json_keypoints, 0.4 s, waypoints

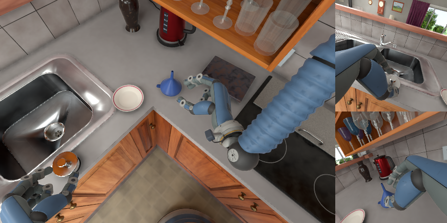R 638 -436 144, 82 14 -56, 33 -91 25, 46, tips 26 39 198, 41 111 200, 11 111 200, -18 65 107. L 689 84 130, 49 -53 -69, -79 -61 -9, 34, tips 26 -33 198, 27 -116 200, 11 -70 120, -18 -65 107. Camera 431 -120 726, 30 -31 -90, -67 -74 4
{"right": {"points": [539.4, -452.4, 211.3, 626.8, -405.5, 136.1, 648.3, -465.5, 152.4], "thumb": [26.2, 39.2, 198.1], "index": [41.4, 110.9, 200.0], "middle": [10.6, 110.9, 199.5], "ring": [-18.3, 64.6, 106.8]}, "left": {"points": [630.4, 147.3, 213.2, 667.5, 67.2, 127.6, 709.8, 99.9, 132.2], "thumb": [26.5, -33.3, 198.3], "index": [27.1, -116.1, 200.0], "middle": [10.6, -69.6, 119.6], "ring": [-18.3, -64.6, 106.7]}}

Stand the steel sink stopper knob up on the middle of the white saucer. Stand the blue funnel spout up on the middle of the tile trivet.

{"right": {"points": [557.8, -455.2, 156.2, 675.0, -433.8, 120.2, 668.9, -499.5, 122.2], "thumb": [26.0, 38.9, 198.2], "index": [41.4, 111.1, 200.1], "middle": [10.6, 111.1, 199.6], "ring": [-18.3, 64.6, 106.9]}, "left": {"points": [618.0, 187.7, 165.3, 677.6, 99.8, 103.2, 713.1, 139.9, 103.7], "thumb": [26.6, -33.3, 198.5], "index": [26.8, -116.4, 199.9], "middle": [10.5, -69.6, 119.8], "ring": [-18.3, -64.6, 106.8]}}
